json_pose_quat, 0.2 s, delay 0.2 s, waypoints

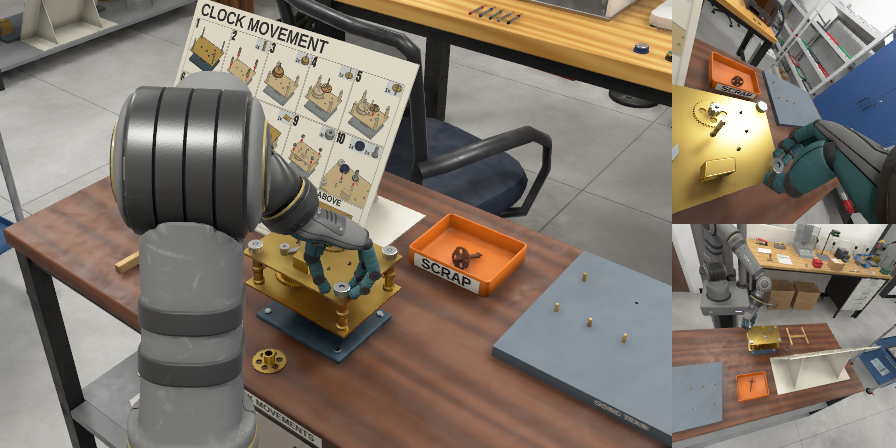R 412 154 119, 0 0 -100, 64 -77 0, 20, tips 14 22 104, 20 54 105, 5 54 106. Base. Camera -143 -296 702, 63 52 -57, 63 -78 -1
{"arm": {"position": [0.412, 0.154, 0.119], "rotation": [0.001, -0.940, -0.342, 0.000], "gripper": 0.020, "thumb": [0.014, 0.022, 0.104], "index": [0.020, 0.054, 0.105], "middle": [0.005, 0.054, 0.106]}, "base": [0.000, 0.000, 0.000]}

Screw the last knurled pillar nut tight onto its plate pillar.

{"arm": {"position": [0.410, 0.152, 0.119], "rotation": [-0.002, -0.707, -0.707, 0.004], "thumb": [0.014, 0.024, 0.104], "index": [0.020, 0.056, 0.105], "middle": [0.005, 0.057, 0.106]}}
